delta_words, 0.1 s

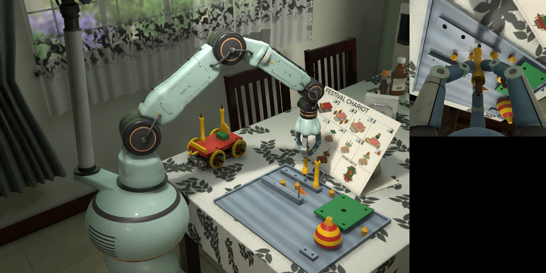R 324 813 1360, -1 100 0, 60 0 -80, 11, tips 0 -13 146, 12 6 147, -11 6 146. Base. Camera 961, -3 47 88, 100 6 0

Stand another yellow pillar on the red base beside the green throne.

R left 17 up 7 away 20 tipaway 0 close 11t500505498i493496497m506497497
